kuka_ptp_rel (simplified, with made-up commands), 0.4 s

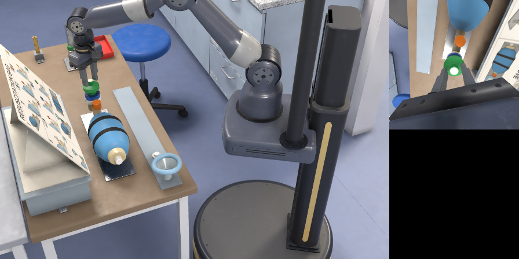R joints -5 51 54 0 76 31, 639 48 177, -1 0 -100, 45 89 0, 34. Torso joints 507. Base. Camera 36 1440 1214, 13 -75 -65, -99 -17 -1

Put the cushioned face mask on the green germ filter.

PTP_REL {A1 -5.12, A2 -9.19, A3 10.76, A4 -0.03, A5 -1.51, A6 -5.55}
GRIP(88.5)
